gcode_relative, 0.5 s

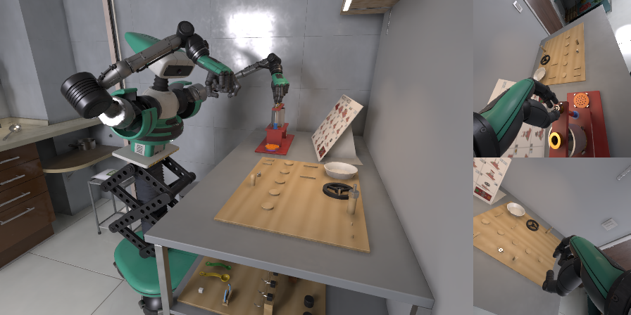R 471 -235 328, 6 0 -100, 100 1 6, 17, tips 17 24 106, 17 70 108, 6 43 74, -10 40 66, -21 39 59. L 545 325 249, 0 1 -100, -50 86 0, 12, tips 15 -33 124, 23 -61 125, 6 -59 125, -10 -41 56, -22 -42 51. Base. Camera 781 -1035 447, -29 89 -35, 95 31 0

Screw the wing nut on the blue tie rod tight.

T1 G91 G1 X0.0 Y0.0 Z0.0 A0.0 B0.0 C0.0 S17.2
T2 G91 G1 X0.4 Y-1.3 Z5.6 A-0.5 B-0.1 C56.2 S27.8
T2 M100 (thumb) -0.2 7.1 0.0
T2 M100 (index) -0.1 -6.5 -0.1
T2 M100 (middle) 0.0 -6.6 -0.1
T2 M100 (ring) 0.0 1.7 7.7
T2 M100 (little) 0.5 2.3 5.4
